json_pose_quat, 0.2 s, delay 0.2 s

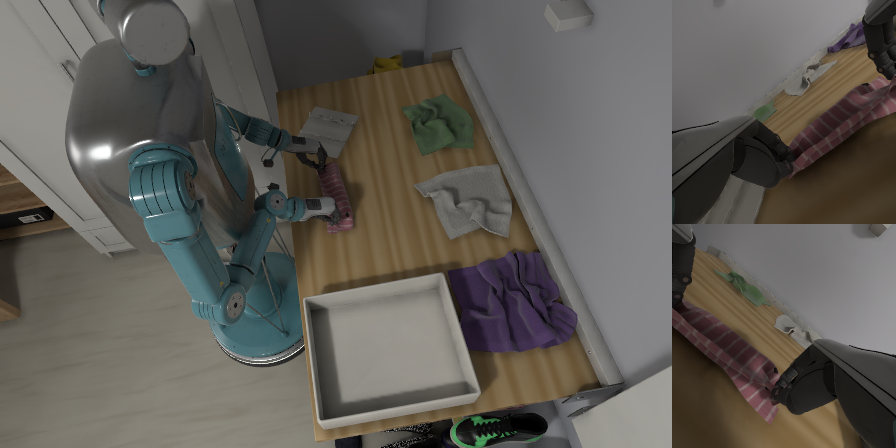R 333 -65 824, 21 8 -97, 98 0 21, 0, tips 17 42 123, 17 54 124, 3 44 124. L 327 137 824, 21 -9 -97, -98 0 -21, 0, tips 13 -47 121, 23 -53 125, 4 -53 125. Base. Camera 328 -798 1915, 1 55 -84, 98 -18 -11
{"right": {"position": [0.333, -0.065, 0.824], "rotation": [0.045, 0.700, 0.705, 0.104], "gripper": 0.000, "thumb": [0.017, 0.042, 0.123], "index": [0.017, 0.054, 0.124], "middle": [0.003, 0.044, 0.124]}, "left": {"position": [0.327, 0.137, 0.824], "rotation": [0.044, -0.699, 0.706, -0.105], "gripper": 0.000, "thumb": [0.013, -0.047, 0.121], "index": [0.023, -0.053, 0.125], "middle": [0.004, -0.053, 0.125]}, "base": [0.000, 0.000, 0.000]}

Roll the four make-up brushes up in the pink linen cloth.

{"right": {"position": [0.327, -0.065, 0.819], "rotation": [0.044, 0.693, 0.712, 0.104], "thumb": [0.019, 0.068, 0.110], "index": [0.020, 0.036, 0.116], "middle": [0.006, 0.036, 0.119]}, "left": {"position": [0.316, 0.138, 0.818], "rotation": [0.046, -0.705, 0.700, -0.104], "thumb": [0.019, -0.070, 0.109], "index": [0.019, -0.033, 0.115], "middle": [0.005, -0.043, 0.119]}}
